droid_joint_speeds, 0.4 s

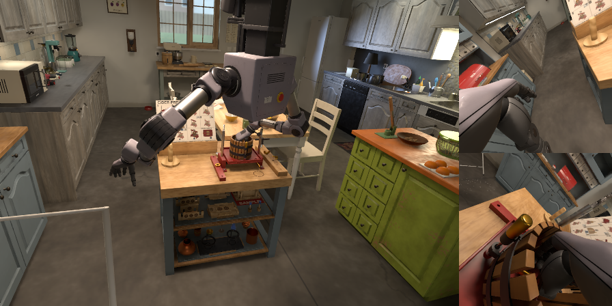R joints -19 29 109 48 -59 -57, 353 -351 868, 12 -16 -98, 56 83 -7, 28, tips 15 25 125, 22 68 125, 5 68 125, -11 40 66, -27 37 60. L joints -48 67 111 12 -24 56, 331 482 951, 0 0 -100, -100 0 0, 96, tips 15 12 123, 26 -105 124, 5 -106 125, -16 -106 122, -40 -102 103. Torso joints 604. Base. Camera -747 978 1653, 60 -67 -43, -71 -70 7

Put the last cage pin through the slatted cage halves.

[0.01, -0.02, -0.04, 0.00, 0.01, -0.03, 0.71, 0.000, 0.000, 0.000, 0.000, 0.000, 0.000, 0.000, 0.000, 0.000, 0.000, 0.000, 0.000, 0.000, 0.000, 0.000, 0.00, 0.00, 0.00, 0.01, 0.00, -0.01, 0.00, 0.000, 0.000, 0.000, 0.000, 0.000, 0.000, 0.000, 0.000, 0.000, 0.000, 0.000, 0.000, 0.000, 0.000, 0.000, 0.000, 0.000, 0.000, 0.000]
